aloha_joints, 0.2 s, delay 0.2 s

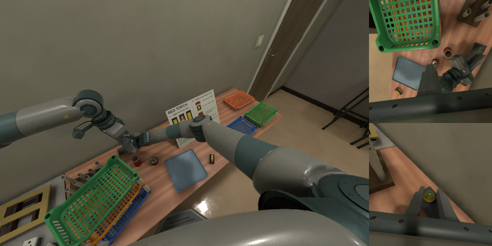R joints 61 -3 -107 59 -135 9 28, 650 283 43, 32 75 -57, 92 -39 0, 35. L joints 80 44 -84 124 -90 86 -147, 474 158 270, -9 -14 -99, 71 69 -16, 0. Torso joints 833. Base. Camera 133 -17 776, 64 -17 -75, -25 -97 0
[1.390, 0.775, -1.463, 2.157, -1.575, 1.506, -2.569, 0.00, 1.067, -0.056, -1.870, 1.034, -2.362, 0.162, 0.492, 0.27, 0.833, 0.000, 0.000, 0.000]

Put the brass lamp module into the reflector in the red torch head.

[1.390, 0.775, -1.463, 2.157, -1.575, 1.506, -2.569, 0.00, 1.068, -0.062, -1.875, 1.027, -2.356, 0.160, 0.492, 0.00, 0.833, 0.000, 0.000, 0.000]
